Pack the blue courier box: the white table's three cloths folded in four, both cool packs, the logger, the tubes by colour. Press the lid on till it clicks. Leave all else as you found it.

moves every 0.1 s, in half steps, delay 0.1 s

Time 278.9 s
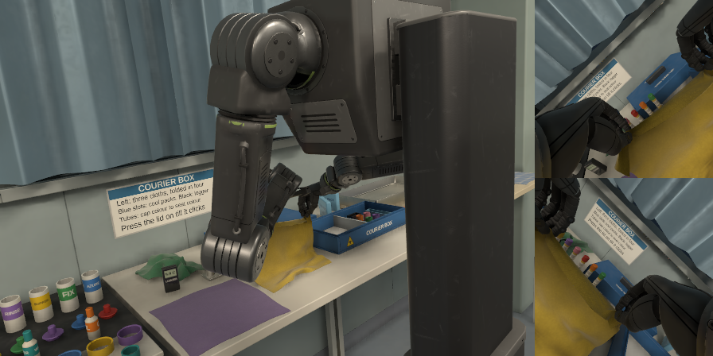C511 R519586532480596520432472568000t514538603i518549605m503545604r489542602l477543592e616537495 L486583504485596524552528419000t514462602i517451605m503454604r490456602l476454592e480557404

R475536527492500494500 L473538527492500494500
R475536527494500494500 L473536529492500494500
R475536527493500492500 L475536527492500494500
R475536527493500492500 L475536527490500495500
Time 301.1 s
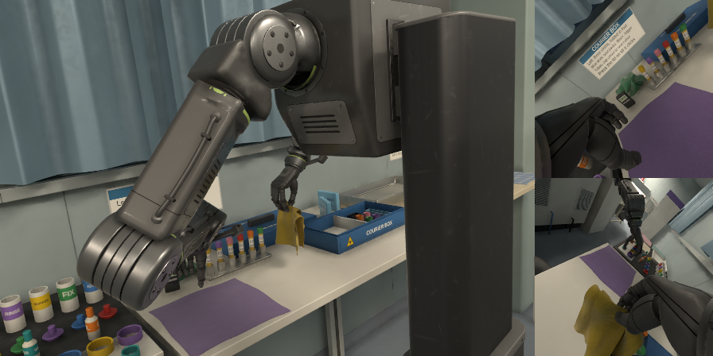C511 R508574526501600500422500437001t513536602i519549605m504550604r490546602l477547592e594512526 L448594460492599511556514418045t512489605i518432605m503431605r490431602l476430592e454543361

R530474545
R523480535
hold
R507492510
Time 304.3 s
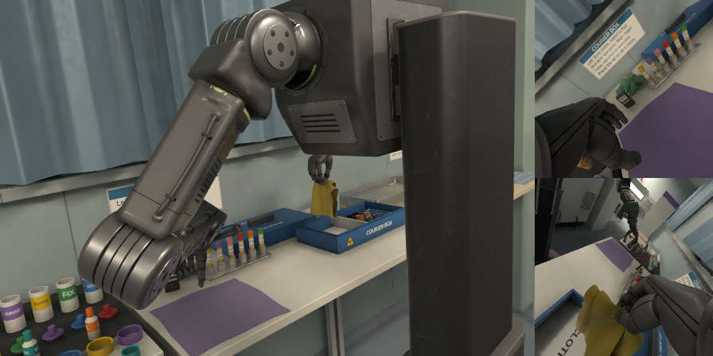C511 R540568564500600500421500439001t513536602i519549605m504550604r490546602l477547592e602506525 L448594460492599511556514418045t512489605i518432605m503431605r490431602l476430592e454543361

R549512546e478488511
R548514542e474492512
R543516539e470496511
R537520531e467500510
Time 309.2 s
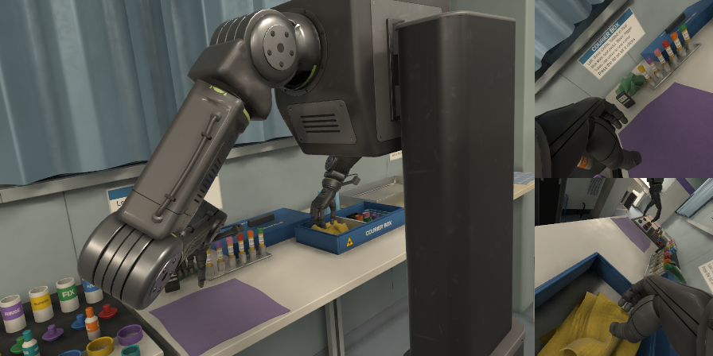C511 R540602564505600504421506439026t513520604i518559605m503559605r490559602l477560592e583515526 L448594460492599511556514418045t512489605i518432605m503431605r490431602l476430592e454543361

R510460497494500508500
R508466498496500507500
hold
R503486497497500503500
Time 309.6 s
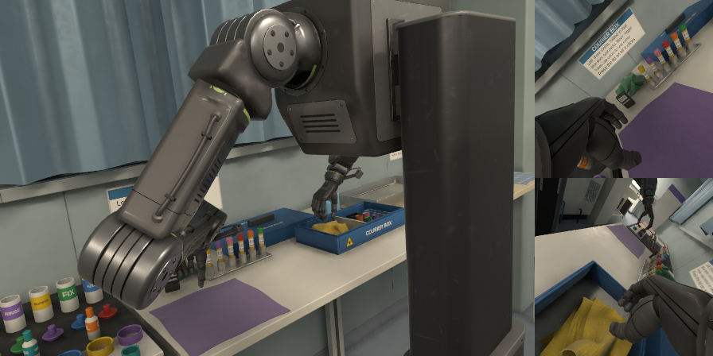C511 R541597564500600501421501439026t513520604i518559605m503559605r490559602l477560592e587512527 L448594460492599511556514418045t512489605i518432605m503431605r490431602l476430592e454543361

hold
hold
hold
hold
hold
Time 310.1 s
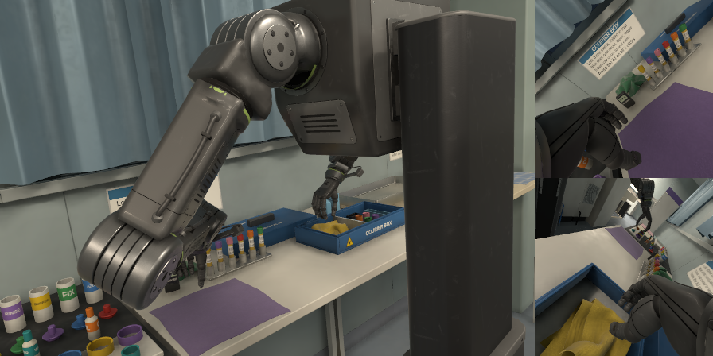C511 R541597564500600500421500439026t513520604i518559605m503559605r490559602l477560592e587512527 L448594460492599511556514418045t512489605i518432605m503431605r490431602l476430592e454543361

R499504496502506499500t500501500i500499500m500499500r500499500
R496508495501514498500t500502500i500497500m500498500r500498500l500498500
R494516494503526497500t500505499r500498500
R490524495503536495500t500502500m500498500r500498500l500498500
R489530493503542495500t500503500i500498500r500498500l500498500
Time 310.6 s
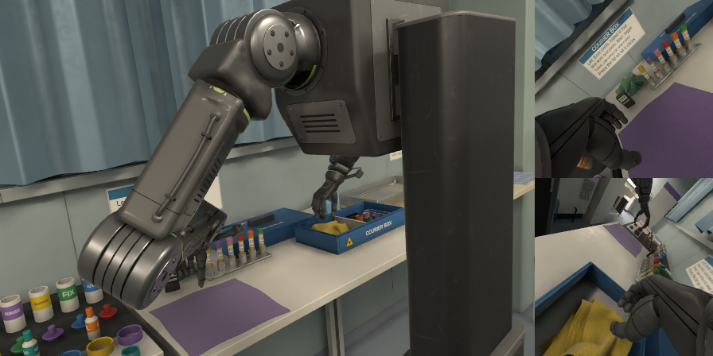C511 R540598564501600501416502445021t513523604i517556605m503557605r490557602l476559592e589512527 L448594460492599511556514418045t512489605i518432605m503431605r490431602l476430592e454543361

R489536493503544495500t500508498i500495499m500497499r500497500l500497500
R492538494503542497500t500502500i500498500m500497500
R493538496503538497500t500503499i500498499r500497500l501497500
R496540495501534498500t500497501i500499500
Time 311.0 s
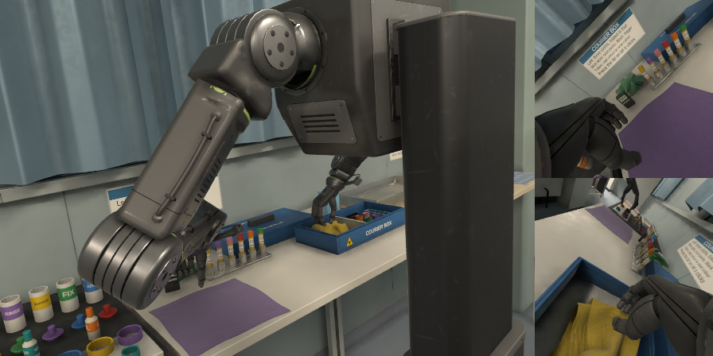C511 R539604563504600501406504466013t513527603i517553605m503554605r490554602l476556592e591514526 L448594460492599511556514418045t512489605i518432605m503431605r490431602l476430592e454543361

R497540497502528499500t500500501
R501542498500524500500t501507498i500496499m500498499
R504538501500520500500t500499500i500501500m500499500r500499500l500499500
R512528505500514500500t500506498i500498499m500497499r500495500l500495500e494530487
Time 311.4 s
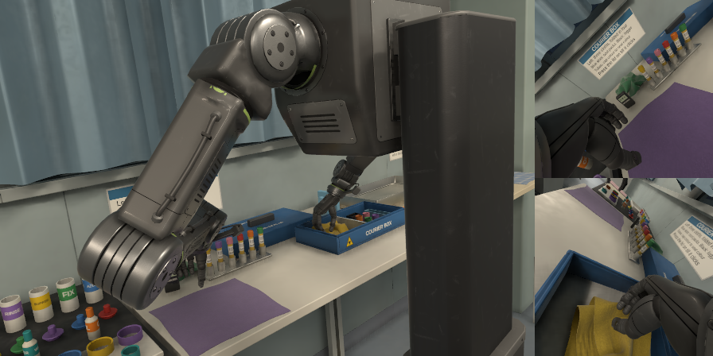C511 R538611563505600501402505480008t513530603i517550604m503552605r490552602l477554592e590518524 L448594460492599511556514418045t512489605i518432605m503431605r490431602l476430592e454543361

R517516509502510499500t499497501i500501501m500500501r499500500l499500500e501522489
R527508515502508499500t500502500i500499500m500499500r500497500l500497500
R537504520t501509497i500495499m500497499
R542500523500506500500t500499501i500501501m500499500r500499500l500499500
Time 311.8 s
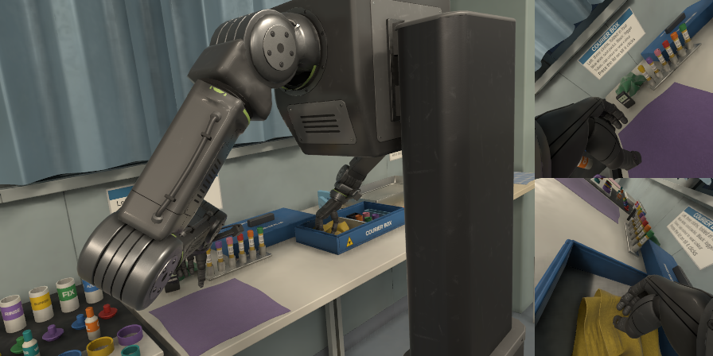C511 R541614565505600501401505486007t513531603i517550605m503551605r489549602l477551592e590521522 L448594460492599511556514418045t512489605i518432605m503431605r490431602l476430592e454543361

R544500522t500501500i500499500m500499500r500497500l500497500
R544498522500506500500t500501500i500499500m500498500
R546498521t500502500r500497500l500497500
R543498518502506499500t499494502i500503501m500503501r500505500l500504500
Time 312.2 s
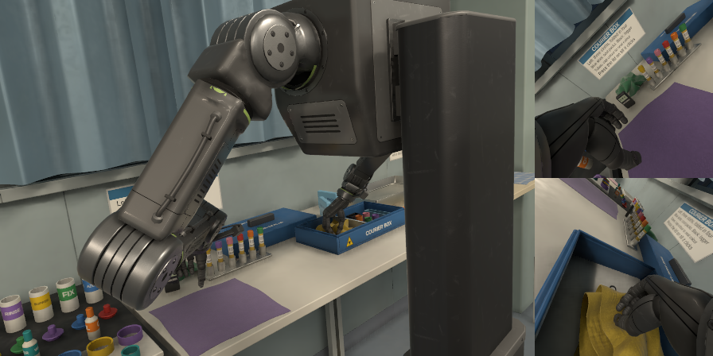C511 R548614569505600501401505489002t513534603i517548604m503549605r489546602l477548592e591522522 L448594460492599511556514418045t512489605i518432605m503431605r490431602l476430592e454543361

R536496516t499492502r500506500l500506500
R524488509i500504501l500506500
R511480503501502502500i500503500m500502500r500503500l500504500
R501466498t500497500
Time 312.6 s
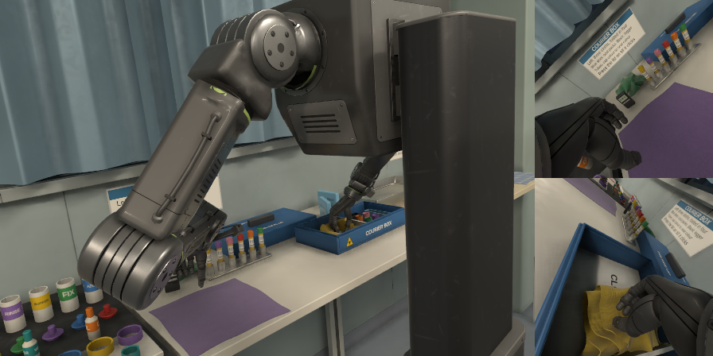C511 R553613571505600501401505491011t512528604i518552606m503552606r489552602l477553592e592521521 L448594460492599511556514418045t512489605i518432605m503431605r490431602l476430592e454543361

R496456493r500502500
R493454492499500502500r500501500
R492458488499500504500t500499500i500501500m500501500r500502500l500501500
R490462486r500501500
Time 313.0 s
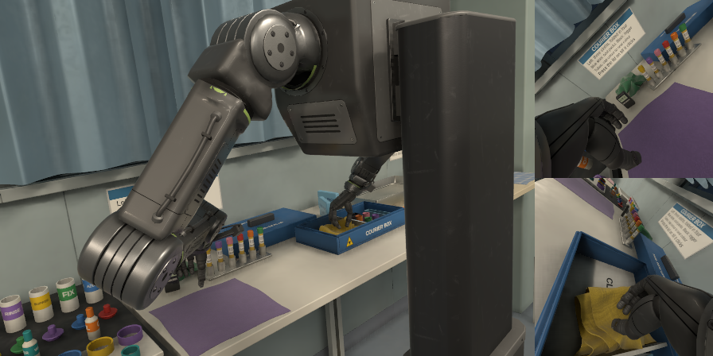C511 R553607571504600501400504492015t512525604i518553605m503553605r489554602l476555592e598516522 L448594460492599511556514418045t512489605i518432605m503431605r490431602l476430592e454543361

R487464483t500498500i500502500m500502500r500502500l500502500
R482466481499500502500
R478468477499500504500t500497500i500502500m500503500r500502500l500503500
R475470474
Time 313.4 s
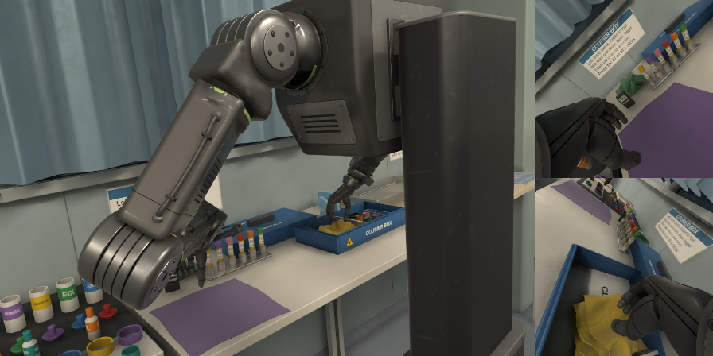C511 R550602569503600501400503492019t512524604i518555605m503555605r489556602l476557592e603512523 L448594460492599511556514418045t512489605i518432605m503431605r490431602l476430592e454543361

R475472472t500498500i500502500m500502500r500502500l500503500
R472474471i500502500m500502500r500502500
R472478471501500502500t501498500i500502500r500502500
R475482474
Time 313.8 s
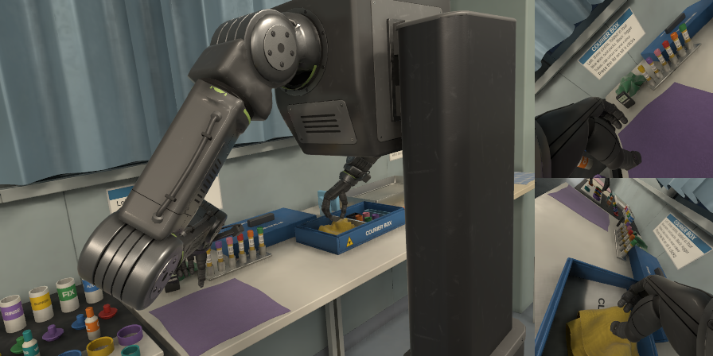C511 R546598565501600500400501492023t512522604i518558605m503558605r489558602l476560592e605509523 L448594460492599511556514418045t512489605i518432605m503431605r490431602l476430592e454543361

R481486479t500499500
hold
hold
hold
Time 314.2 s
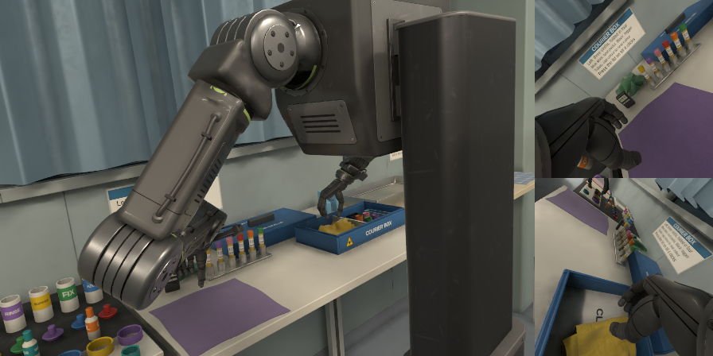C511 R543596562501600501400501492025t513520604i518558605m503558605r489559602l476560592e606508523 L448594460492599511556514418045t512489605i518432605m503431605r490431602l476430592e454543361

hold
hold
hold
R499498496
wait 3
R500502500
R503508503t500502500i500498500m500498500r500498500l500499500
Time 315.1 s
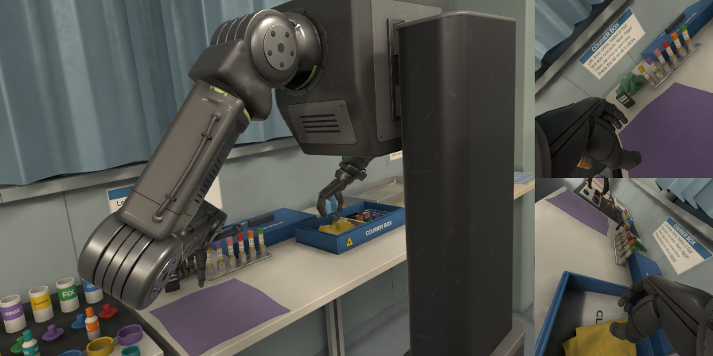C511 R543596562501600501400501492025t512520604i518558605m503558605r489559602l476560592e606508523 L448594460492599511556514418045t512489605i518432605m503431605r490431602l476430592e454543361

R505516509499500502500t500505499m500498499
R508524512t500502500m500497500r500498500l501498500
R507528515t500503500i500498500m500499500r500498500l501498500
R508534514t501508498i500495499m500498499r500497500l500497500
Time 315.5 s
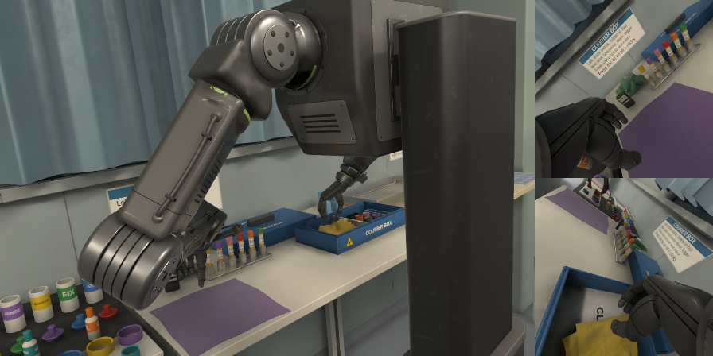C511 R544600564500600500400500492020t513523604i518556605m503556605r489556602l477558592e604511522 L448594460492599511556514418045t512489605i518432605m503431605r490431602l476430592e454543361

R507534515t500499500i500499500m500499500r500498500
R507538510t500504499i500497499m500498499r500498500l500498500
R505538509t499498501i500500501m500499500
R504542505t500501500i500499500r500498500l500498500
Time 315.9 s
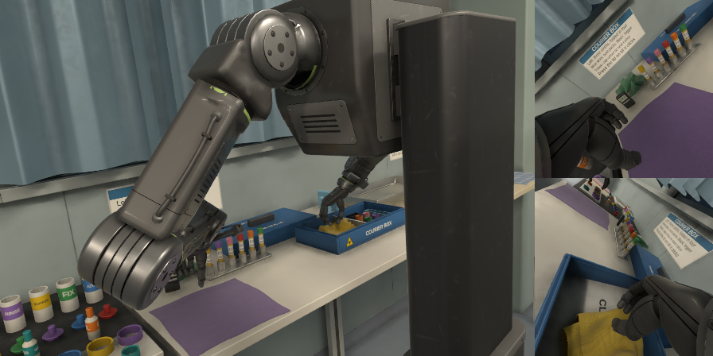C511 R545605566499600500400499492014t513527603i518553605m503554604r489554602l477556592e600516522 L448594460492599511556514418045t512489605i518432605m503431605r490431602l476430592e454543361

R501544504t501506498i500496499m500498500
R501546502t500499501i500499500m500500501
R500540500t500502500i500498500m501500500l500499500
R498530499t499497502i500501501m500499501
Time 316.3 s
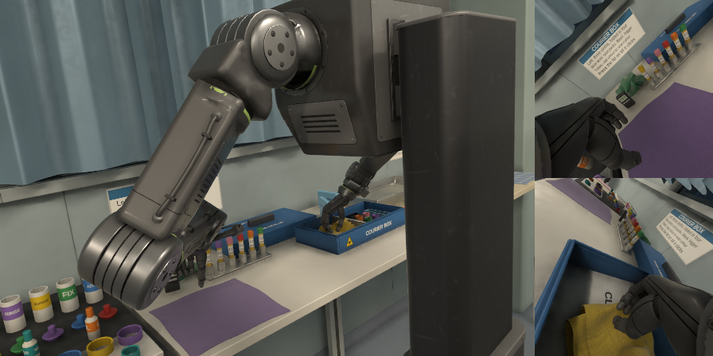C511 R545612567499600500400499492012t513528604i518551605m503553605r489552602l477554592e594522520 L448594460492599511556514418045t512489605i518432605m503431605r490431602l476430592e454543361

R489520491t500503499i500498499m500498499r500495500l500495500
R478512484t501511497i500495499m500496499r500494500l500495500
R470508476t500499500i500502501m500499500r500501500l500501500
R463506474t500495501i500505502m500501501
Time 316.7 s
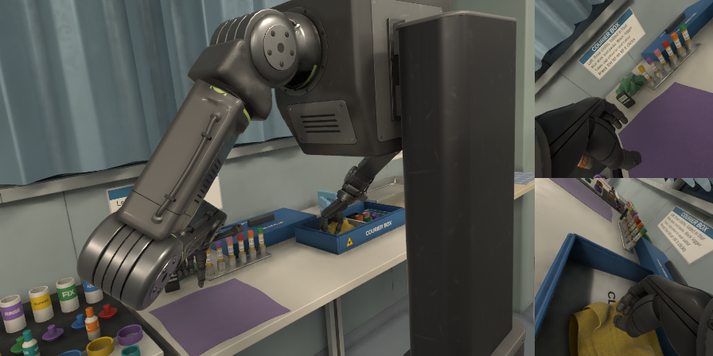C511 R542614565499600500400499492002t513533603i517545603m504549604r489548602l476550592e592524520 L448594459492599511556514418045t512489605i518432605m503431605r490431602l476430592e454543361

R462504472t499492502i501509503
R465502475t500493502i501510503m500503502
R475496480t500493502i501511503m500504502
R486486488t500493502i501513504m499504502r500501500l500501500
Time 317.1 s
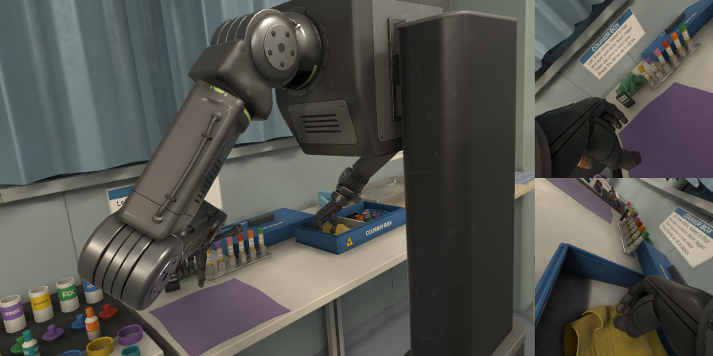C511 R537614562500600500400500492008t513528604i518547604m504550605r489552602l476553592e593523520 L448594460492599511556514418045t512489605i518432605m503431605r490431602l476430592e454543361

R496474493t500494501i501512503m499504501
R501460496i500510502m500503501r500501500l501501500
R503452497t500501499i500504500m500500499
R503450497i499497499m500500499r500502500l500502500
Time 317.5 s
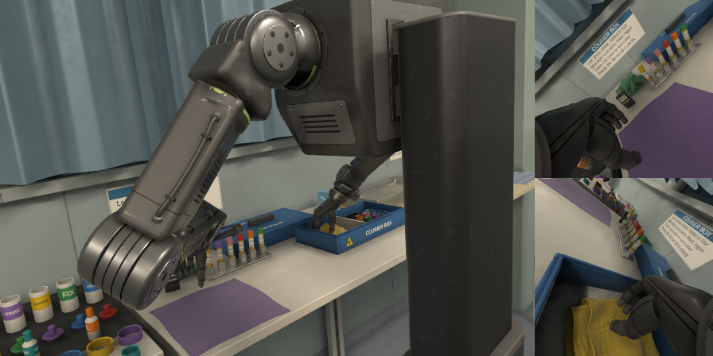C511 R537610562500600500400500492022t513523605i518560607m503554606r489553602l477555592e596520521 L448594460492599511556514418045t512489605i518432605m503431605r490431602l476430592e454543361

R505452494i500495498m500500499
R504456493500502500500t500499500i500497499m500502500r500503500l500503500
R505458488500504500500t500498500
R504460486498506501500t500497500i500502500m500503500r500503500l500503500
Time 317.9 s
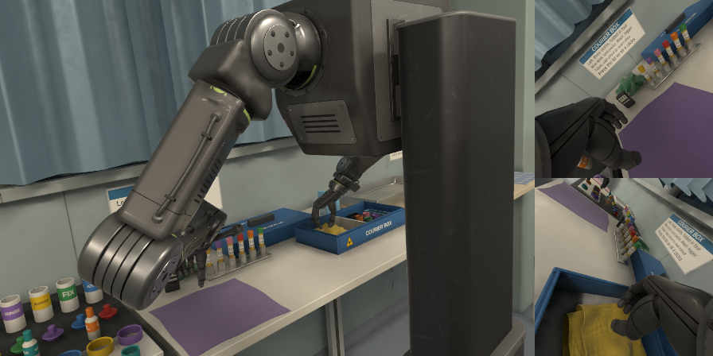C511 R537603561500600500400500493019t513524604i518556606m503555605r489556602l477557592e601514522 L448594460492599511556514418045t512489605i518432605m503431605r490431602l476430592e454543361

R505460484500508500500t500497500
R505462484500508500500i500502500m500502500r500502500l500502500
R505470482500506500500t500498500m500502500l500502500
R504476486498506501500
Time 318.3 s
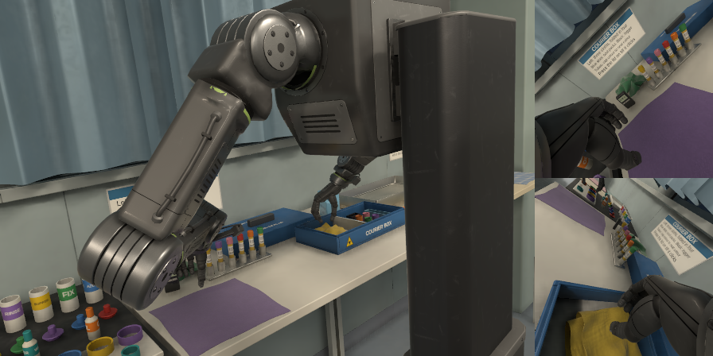C511 R538597559500600500400500497025t513521604i518558606m503558605r489558602l477560592e606510522 L448594460492599511556514418045t512489605i518432605m503431605r490431602l476430592e454543361

hold
hold
R501496496
hold
hold
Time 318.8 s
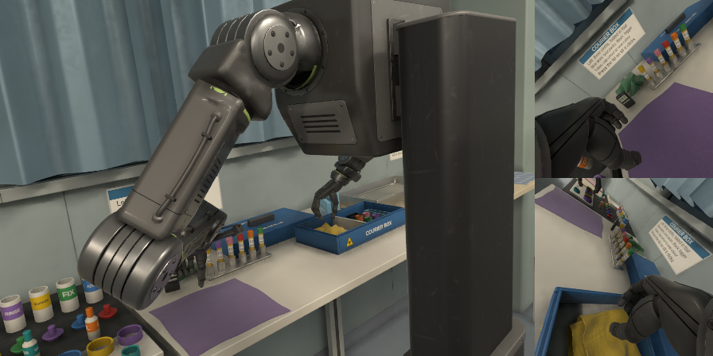C511 R538595558500600499400499498026t513520604i518558606m503559605r489559602l477561592e607508522 L448594460492599511556514418045t512489605i518432605m503431605r490431602l476430592e454543361

hold
R492494488502504499500i500501500r500501500
R482492476501510502500t500498500i500502500m500502500r500502500l500502500 L499500496500498500500
R468486457501518504500e502476508 L496500495
R458482444501524504500t500498500i500502500r500502500l500502500e501466510 L494500495
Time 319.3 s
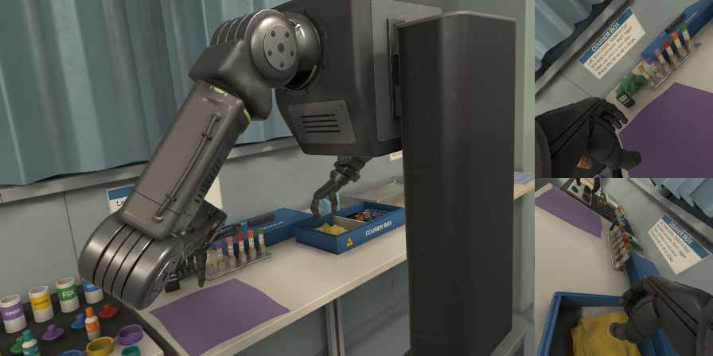C511 R536595555499600500400499503029t512519604i518560606m503560605r489560602l477562592e608507522 L448594460492599511557514419045t512489605i518432605m503431605r490431602l476430592e454543361

R451482435501528504500t500498500i500502500m500502500r500502500l500502500 L494500494
R450484432502526506500 L492500494499500498500
R449484428500526506500t500498500i500502500m500502500r500502500l500502500 L492502494
R443484421500526508500 L492502494
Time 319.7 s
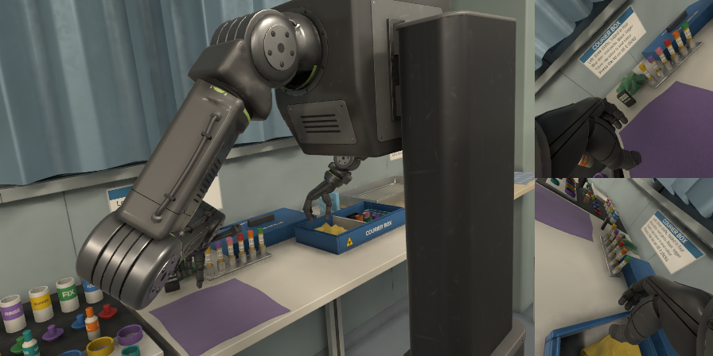C511 R529593546498600501401498517033t512517604i518562606m503562605r489562603l477564592e607502524 L447594459492599511557513419045t512489605i518432605m503431605r490431602l476430592e453542361

R438486419500530508500t500498500i500502500m500502500r500502500l500502500 L492502494499500498500
R433488418504534507500 L493504492498500499500
R432488420504536505500t500498500i500502500m500502500r500502500l500502500 L491504492
R431492419504534505500 L491506492498500499500
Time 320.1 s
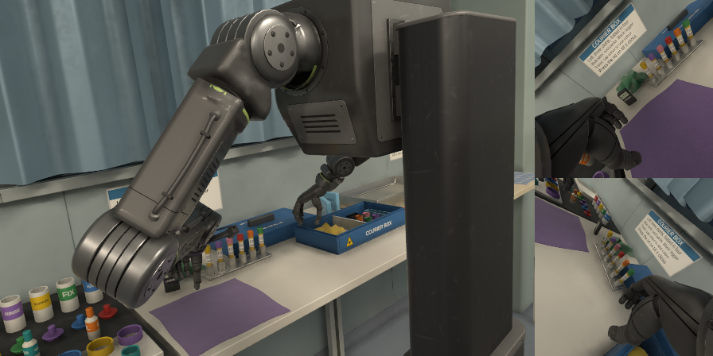C511 R519591532496600502405495532037t512515604i518564606m503565605r489564603l477566592e608511521 L446595458493599510557512419045t512489605i518432605m503431605r490431602l476430592e453542360

R431494417503532503500t500498500i500502500r500502500l500502500 L489506493497500497500
R429500413501530504500 L489508493497500497500
R428504409501528502500t501498500m501501500 L489510491497500497500
R426510408500528500500i500501500r500501500 L489512491495500497500
